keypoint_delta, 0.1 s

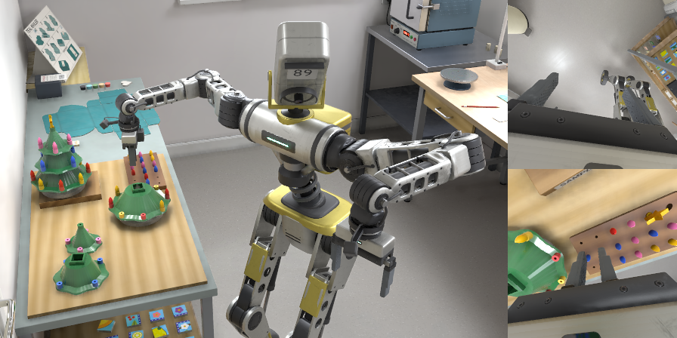R -411 1026 1777, 0 100 0, -10 0 99, 21. L 222 837 962, 0 100 0, -74 0 67, 110. Base. Camera 1942, 0 51 86, 100 0 0

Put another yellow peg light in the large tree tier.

R512512549503500501499500501 L500500500
